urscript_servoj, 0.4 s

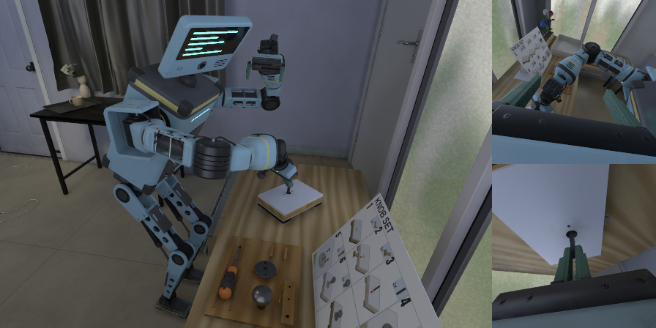R joints 122 28 -105 101 -101 49 25, 551 -19 95, 28 40 -87, -81 59 1, 7. L joints 109 30 -29 116 -78 76 8, 411 40 491, 14 -92 -38, -99 -16 3, 110. Torso joints 387. Base. Camera 650 -1007 692, -24 85 -47, 96 29 3
servoj([2.1246, 0.4802, -1.8308, 1.7620, -1.7708, 0.8479, 0.4337]) # right
rq_move(239) # right
servoj([1.9018, 0.5245, -0.5069, 2.0228, -1.3579, 1.3266, 0.1473]) # left
rq_move(0) # left
set_torso([0.387])
set_base([0.000, 0.000, 0.0000])

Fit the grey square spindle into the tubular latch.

servoj([2.1159, 0.4787, -1.8341, 1.7590, -1.7812, 0.8427, 0.4359]) # right
rq_move(255) # right
set_base([0.000, 0.000, 0.0006])
